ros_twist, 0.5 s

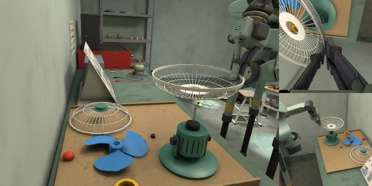R 551 166 263, 41 16 -90, -88 35 -33, 3. Base. Camera 1044 502 380, -46 -82 -33, -88 47 5

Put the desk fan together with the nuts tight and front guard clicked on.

twist: {linear: {x: 0.014, y: 0.056, z: -0.139}, angular: {x: 0.02, y: -0.02, z: -0.16}}
gripper: {position: 0.000}
cmd_vel: {linear: {x: 0.000, y: 0.000}, angular: {z: 0.000}}
